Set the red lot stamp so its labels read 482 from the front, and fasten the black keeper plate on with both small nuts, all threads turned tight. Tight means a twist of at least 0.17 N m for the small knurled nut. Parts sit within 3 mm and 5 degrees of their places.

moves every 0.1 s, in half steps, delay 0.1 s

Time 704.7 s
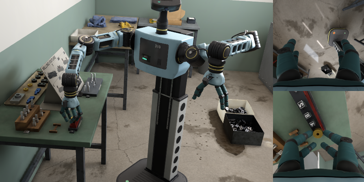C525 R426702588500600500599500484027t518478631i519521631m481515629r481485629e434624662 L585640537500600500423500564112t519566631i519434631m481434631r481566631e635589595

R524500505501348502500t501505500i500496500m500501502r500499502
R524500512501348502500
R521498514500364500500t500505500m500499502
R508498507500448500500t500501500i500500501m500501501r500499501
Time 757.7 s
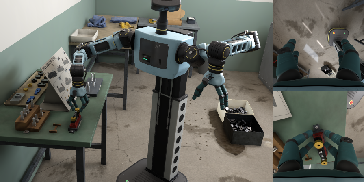C525 R427702622500600500600500506028t519478631i519522631m481523631r481478631e426643698 L585640537500600500423500564112t519566631i519434631m481434631r481566631e635589595

R479500496500350500500
R483498491500364500500t500506500m500495500r500505500
R493498498498446501500t500502499i500499499m500498499r500501499
R506498505498542501500t500504498i500494498m500492497r500508497
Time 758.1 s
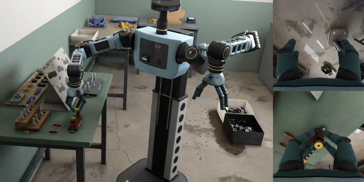C525 R424702620500600500576499565017t519484631i519517631m481520632r481481631e425641697 L585640537500600500423500564112t519566631i519434631m481434631r481566631e635589595

R517500512500616503500t500508496i500487495m500485494r500514494e502506509
R523500510500646500500t500512495i500481492m500478491r500521491e502508506
R525498506500652500500t500511495i500482492m500476490r500523490
R524498499500652500500i500489494m500477490
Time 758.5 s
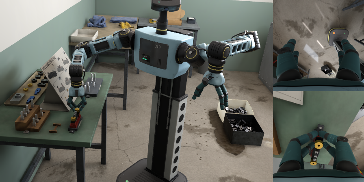C525 R428702621500600500599500485000t519493627i519505626m481518631r481483630e426643698 L585640537500600500423500564112t519566631i519434631m481434631r481566631e635590595

R524498495500652500500t500501499i500497498m500483493r500516493
R518498491500636500500t500491502i500509503m500495498r500504498
R507498500500552500500t500485504i500517505m500503500r500496501
R495498506500456500500i500517505m500504501r500495501
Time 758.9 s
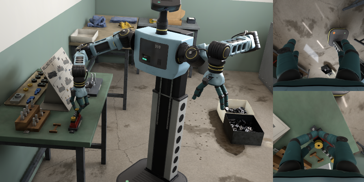C525 R431702620500600501570501429008t519486629i519511628m481519631r481481630e427645696 L585640537500600500423500564112t519566631i519434631m481434631r481566631e635590595

R484500512499384498500i500512503m500504500r500496501
R478500511499356498500i500505501m500503500
R475500507499350498500m500501500r500499500
R474500502500348500500t500505500i500496500m500495500r500505500
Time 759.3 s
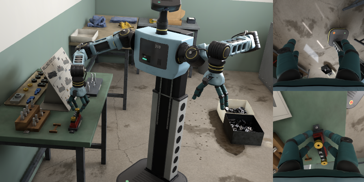C525 R427702622500600500600500495027t519478631i519521631m481523631r481478631e426643698 L585640537500600500423500564112t519566631i519434631m481434631r481566631e635590595

R476498495500348500500m500495500
R481498492500364500500t500505500i500496500m500495500r500505500
R493498498498448501500t500501500m500499500r500502500
R508500507498544501500t500505498i500493498m500491497r500509497
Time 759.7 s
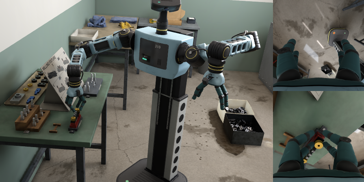C525 R424702620500600500576500565018t519483631i519518631m481520631r481482631e425641697 L585640537500600500423500564112t519566631i519434631m481434631r481566631e635590595

R518500511498616501500t500511495i500483493m500481492r500519492e502504509
R523500510500644500500t500516493i500477489m500474488r500526488
R524498505500650500500t500511495i500482491r500525488
R524498499500652500500t500505498i500491495m500477490r500523489
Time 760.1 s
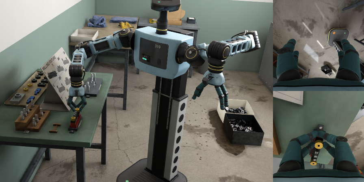C525 R427702622500600500600500496000t519493627i519504626m481518631r481483631e426643698 L585640537500600500423500564112t519566631i519434631m481434631r481566631e635589595

R524498495500652500500t500501500i500497499m500483493r500517493
R520498490500636500500t500491503i500509503m500495498r500505498
R508498497500552500500t500485504i500518505m500503500r500496500
R495498506500456500500m500504500r500495500
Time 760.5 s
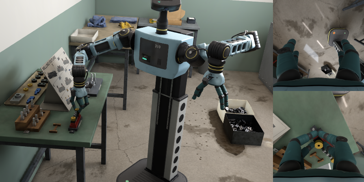C525 R430702620500600500573501432015t519483630i519514629m481519631r481481631e427646696 L585640537500600500423500564112t519566631i519434631m481434631r481566631e635589595

R482498513499384498500m500504501r500495500
R478500511499356498500r500497500
R476500505499350498500m500501500r500499500
R476500501500348500500t500505500i500496500m500495500r500505500
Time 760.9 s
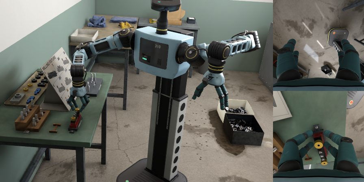C525 R427702621500600500600500495028t519478631i519522631m481522631r481477631e426643698 L585640537500600500423500564112t519566631i519434631m481434631r481566631e635589595

R476498495500348500500r500505500
R481498492500364500500t500505500m500495500r500505500
R493500498500448500500t500504500i500496500m500499500r500505500
R508500507500544503500t500503499i500497499m500494498r500505498
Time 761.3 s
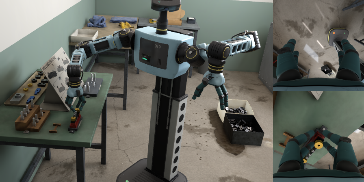C525 R424702620500600500578499562017t519484631i519517631m481520632r481482631e425641697 L585640537500600500423500564112t519566631i519434631m481434631r481566631e635589595

R517500512500618503500t500508497i500488496m500484494r500514495e500504510
R521500511498644501500t500513494i500481491m500476489r500522490
R524498505500650500500i500482492m500477490r500522490
R524498499500652500500t500506497i500489495r500521491
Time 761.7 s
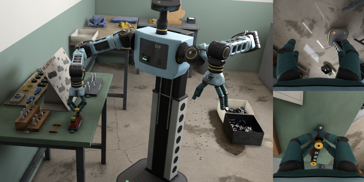C525 R428702621500600500599501485000t519493627i519505626m481518631r481483631e426643698 L585640537500600500423500564112t519566631i519434631m481434631r481566631e635590595

R524498495500652500500t500499500i500498499m500484494r500515494
R520498490500644500500t500491502i500510503m500495498r500504498
R514498492500602500500t500486504i500517505m500503500r500496500
R506498495499554498500t500487503i500517505m500504500r500495500
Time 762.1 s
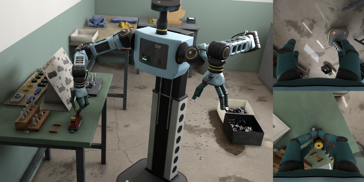C525 R431702620500600501562501422015t519483630i519514629m481519631r481480631e427646696 L585640537500600500423500564112t519566631i519434631m481434631r481566631e635590595

Rt500492502i500511503m500504500r500496500
hold
Rm500501500r500499500
R499500506500492500500
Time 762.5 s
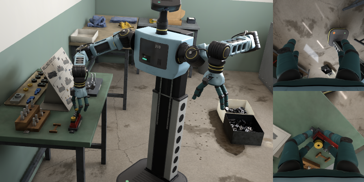C525 R431702620500600500559500419028t519478631i519522631m481522631r481478631e427646696 L585640537500600500423500564112t519566631i519434631m481434631r481566631e635590595

R494500509500450500500
R490500513500402500500
R482498513500366500500
R478498511500352500500
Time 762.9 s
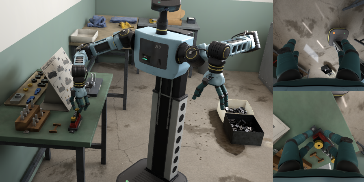C525 R430702621500600501588500453028t519478631i519522631m481522631r481478631e426645697 L585640537500600500423500564112t519566631i519434631m481434631r481566631e635590595

R476498505500350500500
R476500501500348500500t500505500i500495500m500495500r500504500
R476498495500348500500
R482500493500364500500t500505500r500504500
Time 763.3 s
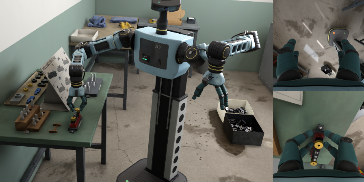C525 R425702621500600501587500549020t519482631i519518631m481520631r481480631e425642697 L585640537500600500423500564112t519566631i519434631m481434631r481566631e635590595

R493498498500448500500t500504500i500496500m500501500r500504500
R508500507498544501500t500502499i500497499m500496499r500503499e500498503
R517500512498618501500t500507497i500488496m500486495r500512496
R523500510498644501500t500513494i500480490m500477490r500521490
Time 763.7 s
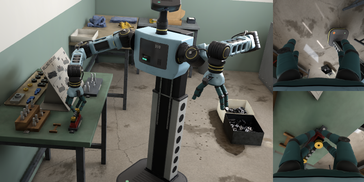C525 R426702621500600500596500529008t519487629i519511629m481518631r481482631e425641698 L585640537500600500423500564112t519566631i519434631m481434631r481566631e635589595

R524500505500650500500t500514494i500479489m500474488r500524489
R524498499500652500500t500509496i500486492m500476489
R524498495500652500500t500502499i500496498m500482493r500517493
R518498491500636500500t500492502i500509503m500495498r500505498
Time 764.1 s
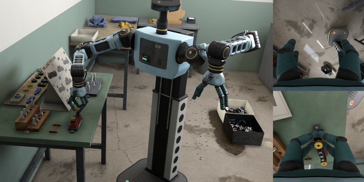C525 R429702621499600501588501453000t519492627i519504626m481517631r481483630e426644697 L585640537500600500423500564112t519566631i519434631m481434631r481566631e635589595

R506498498499552498500t500485503i500518505m500504500r500496500
R495498506499456498500t500486504i500518505m500505501r500495501
R482498513499384498500m500505501
R478500511500356500500t500498501i500506501
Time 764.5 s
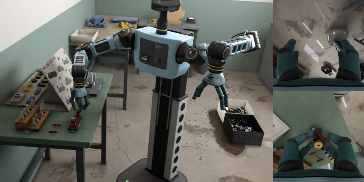C525 R429702621500600500588500453026t519478631i519520630m481521631r481478631e426645697 L585640537500600500423500564112t519566631i519434631m481434631r481566631e635589595

R476500505500350500500m500501500r500499500
R476500501500348500500t500505500i500496501m500494500r500505500
R476498495500348500500t500505500
R482498493500364500500t500505500i500496500r500505500
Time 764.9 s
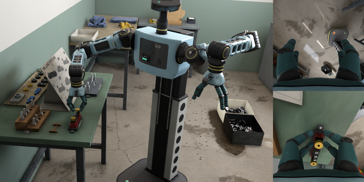C525 R425702621500600501592500539023t519481631i519520631m481520632r481481631e426642697 L585640537500600500423500564112t519566631i519434631m481434631r481566631e635589595

R494498499498448501500t500501500m500498500r500501500e496490495
R508500507498544501500t500505498i500492497m500490496r500508497
R517500512498618501500t500510496i500484494m500482493r500517493
R523498510500644500500t500513494i500479491m500476489r500523490
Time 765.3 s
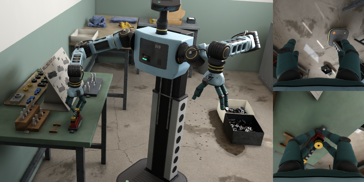C525 R426702621500600500596500529004t519489629i519509628m481518631r481482631e425641698 L585640537500600500423500564112t519566631i519434631m481434631r481566631e635590595

R524498505500650500500r500523490
R524498499500652500500t500505498i500491496m500478491r500521491
R522498493500652500500t500499500i500499499m500484493r500515494
R518498491500636500500t500492503i500509503m500496498r500504498
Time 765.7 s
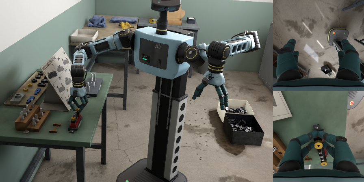C525 R429702621500600501588501453000t519492627i519504626m481517631r481483631e426644697 L585640537500600500423500564112t519566631i519434631m481434631r481566631e635590595

R508498497500552500500t500486504i500517505m500504500r500496500
R495498506499456498500i500517504m500505500r500495500
R482498513499384498500i500512503
R477500513499356498500
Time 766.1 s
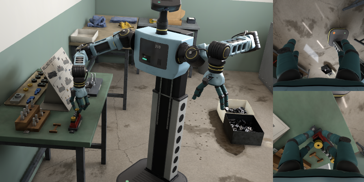C525 R429702621500600501588500453025t519479631i519520630m481522631r481478631e426645697 L585640537500600500423500564112t519566631i519434631m481434631r481566631e635590595

R476500505500350500500m500501500
R476500501500348500500t500505500i500496500m500495500r500504500
R478498494500348500500e494480492
R482498493500364500500t500505500i500495500m500495500
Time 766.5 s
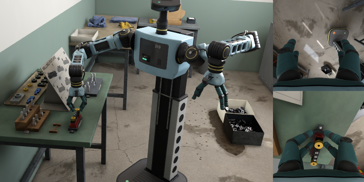C525 R425702621500600501592499539022t519481631i519519631m481520631r481480631e425642697 L585640537500600500423500564112t519566631i519434631m481434631r481566631e635590595

R493498498498448501500t500503500i500496500m500499500r500504500
R506500508498544501500i500499500m500498499r500501500
R517500512498618501500t500505498i500493498m500491497r500508498
R523500510500644500500t500509496i500487494m500483494r500515494
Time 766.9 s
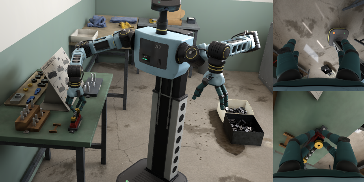C525 R426702621500600500596500529012t519486630i519514630m481519631r481482631e425641698 L585640537500600500423500564112t519566631i519434631m481434631r481566631e635590595

R525500503500650500500t500511495i500483492m500479492r500519492
R525498496500652500500i500488494m500481492
R522498493500652500500t500500499i500498499m500487495r500512495
R520498490500644500500t500491502i500509503m500497498r500503498
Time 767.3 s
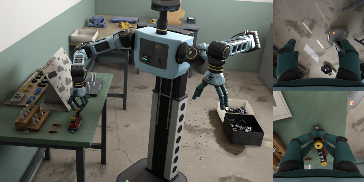C525 R429702621500600500588500453000t519492627i519505626m481518631r481482631e426645697 L585640537500600500423500564112t519566631i519434631m481434631r481566631e635590595

R514498492500602500500t500486503i500516505m500504500r500496500
R506500495500554500500t500488503i500516504m500504500r500496500
Ri500511503m500505501r500496501
R500500503t500497501m500503500
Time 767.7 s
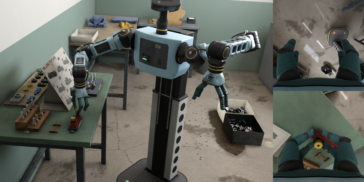C525 R431702619500600501559501419026t519479631i519520631m481522631r481478631e427646696 L585640537500600500423500564112t519566631i519434631m481434631r481566631e635590595

Rm500501501r500499501
R498498504498492501500
R494498509500450500500m500499500r500501500
R490498513500402500500
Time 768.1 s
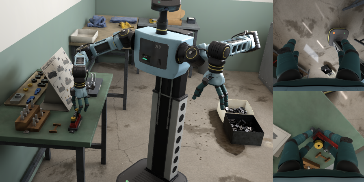C525 R431702620500600500565501424027t519478631i519522631m481522632r481478631e427646696 L585640537500600500423500564112t519566631i519434631m481434631r481566631e635590595

R484500515499366498500e490476510
R478500511499352498500
R475500507499350498500
R476498501500348500500t500505500i500495500m500495500r500506500
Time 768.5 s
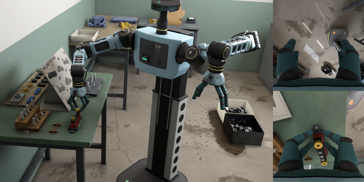C525 R427702622500600500600500495027t519478631i519522631m481522631r481478631e426642698 L585640537500600500423500564112t519566631i519434631m481434631r481566631e635590595

R476500495500348500500
R481498492500364500500t500505500i500495500m500495500r500506500
R493500498500448500500t500502499i500496498m500496498r500505498
R508498507498544501500t500507497i500487495m500485494r500515494
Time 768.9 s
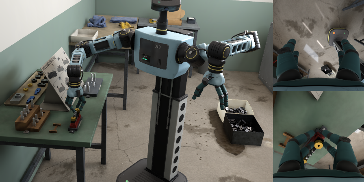C525 R424702620500600501578499562016t519483631i519516630m481519631r481482632e425641697 L585640537500600500423500564112t519566631i519434631m481434631r481566631e635590595

R518498511500616503500t500513494i500479490m500476489r500524489
R523498510500644503500t500514493i500478489m500473487r500527486
R524498505500650500500t500509496i500485493r500526487
R524498499500652500500t500505498i500492496m500476489r500525488
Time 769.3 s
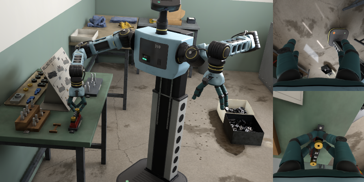C525 R428702621500600500599501486000t519492627i519503625m481517631r481483631e426643698 L585640537500600500423500564112t519566631i519434631m481434631r481566631e635589595

R524498495499652498500t500501500i500499499m500482492r500518492
R520498490500644500500t500492503i500511504m500494498r500506498e505510486
R514496492500602500500t500486504i500519505m500503500r500496500e503506488
R508498497500554500500i500518505m500505500r500495500
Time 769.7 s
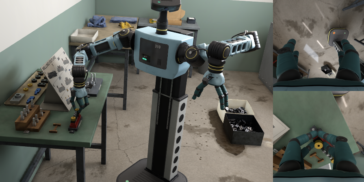C525 R431702620500600501562501422016t519482630i519514629m481519631r481480631e427645696 L585640537500600500423500564112t519566631i519434631m481434631r481566631e635589595

Rr500495500
Rr500497500
Rm500501500r500499500
R497500502500492500500t500499500m500501500r500499500
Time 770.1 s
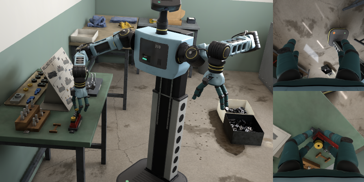C525 R431702620500600500559500419029t519478631i519522631m481522631r481477631e427645696 L585640537500600500423500564112t519566631i519434631m481434631r481566631e635590595

R492500506500452500500
R487498510497406502500
R484496505483378508500
R484492495467376513500
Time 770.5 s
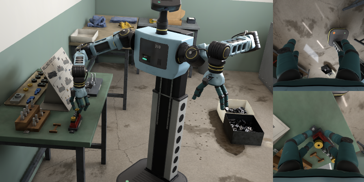C525 R429702620499600498587500451030t519477631i519523631m481523631r481477631e426644698 L585640537500600500423500564112t519566631i519434631m481434631r481566631e635590595

R485492484451390512500
R490490477442404506500
R499490476440406498500
R504490479444410492500
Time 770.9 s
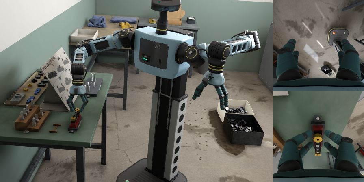C525 R428700615508593465598499519030t519477631i519523631m481523631r481476631e426642710 L585640537500600500423500564112t519566631i519434631m481434631r481566631e635590595

R503494485460434493500
hold
R502498499492488499500
R501498502
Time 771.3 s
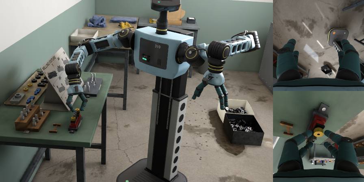C525 R429700614519588456592500540030t519477631i519523631m481523631r481476631e427642714 L585640537500600500423500564112t519566631i519434631m481434631r481566631e635590595

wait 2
R500500503
R501500504t500505500i500495500m500496500r500505500
hold
Rt500505500m500496500r500505500
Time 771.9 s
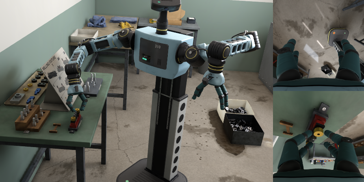C525 R429700614519588456592501540026t519479631i519521631m481522631r481478631e427642714 L585640537500600500423500564112t519566631i519434631m481434631r481566631e635590595

Rt500505500i500495500m500496500r500505500
Rt500500499i500501500m500496500r500505500
Ri500501500m500496501r500505500
Rt500500499m500496500r500505500
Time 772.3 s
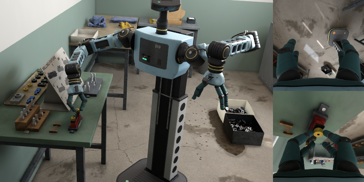C525 R429700614519588456592501540023t519481631i519519631m481517631r481484631e427642714 L585640537500600500423500564112t519566631i519434631m481434631r481566631e635590595

Rm500496500r500505500
Rt500499501m500495500r500505500
Rm500495500r500505500
Rm500495500r500505500
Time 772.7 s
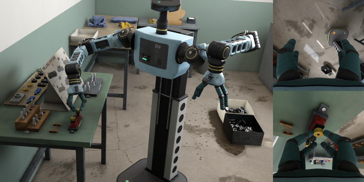C525 R429700614519588456592501540024t519480631i519520631m481513631r481489631e427642714 L585640537500600500423500564112t519566631i519434631m481434631r481566631e635590595

Rm500495500r500505500
Rm500495500r500505500
Rm500495500r500503500
Rt500512496i500484495m500486493r500514493
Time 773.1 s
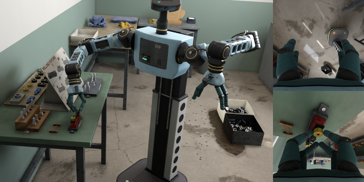C525 R429700614519588456592501540025t519479632i519520631m481508632r481494632e427642714 L585640537500600500423500564112t519566631i519434631m481434631r481566631e635590595

Rt500506500i500495500m500496500r500502500
Rt500502499i500497499m500496498r500504498
Rt500512495i500482492m500481490r500519489
Rt500522489i500467482m500468478r500532477
